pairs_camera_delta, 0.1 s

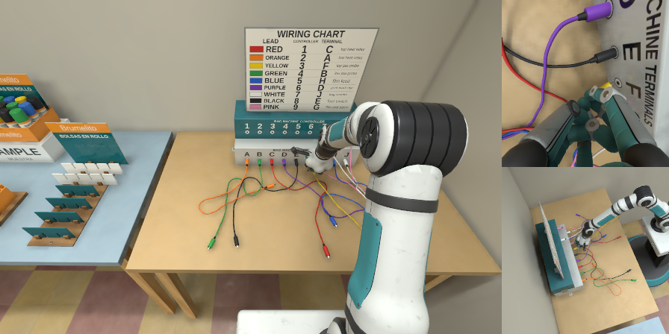R 250 15 945, -1 42 91, 94 -30 15, 16, tips 0 24 104, 11 -4 146, 8 11 146, 4 -10 126, 23 9 80. Base. Head 0 45. Camera 1557, 0 -71 -71

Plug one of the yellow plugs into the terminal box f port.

position x=+1 y=-3 z=+2 rotation rx=-1.0 ry=+1.1 rz=+1.0 grip=+7 thumb thumb_x=+0 thumb_y=+3 thumb_z=-6 index index_x=-1 index_y=+2 index_z=-1 middle middle_x=+0 middle_y=-3 middle_z=-1 ring ring_x=+7 ring_y=-6 ring_z=-12 little little_x=-3 little_y=-2 little_z=+13 | base forward=+0 left=+0 turn_left=+0.0
